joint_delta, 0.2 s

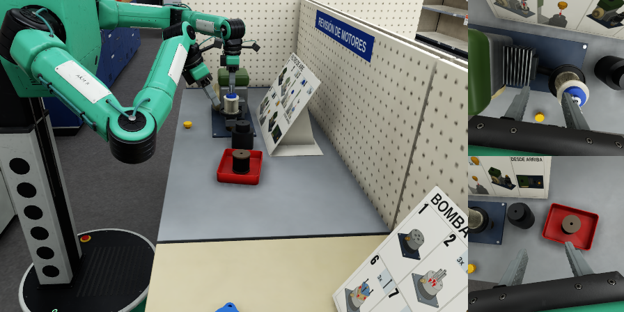R joints 58 38 -56 126 -128 101 57, 536 -130 229, 43 11 -89, 25 -97 0, 61. L joints 80 36 -83 95 -98 92 57, 613 169 174, -1 1 -100, -2 -100 -1, 52. Torso joints 732. Base. Camera 526 -1236 614, 6 88 -47, 100 -7 1

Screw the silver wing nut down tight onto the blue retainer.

R500500500501500500500500 L503476500466497500491500 B500500500
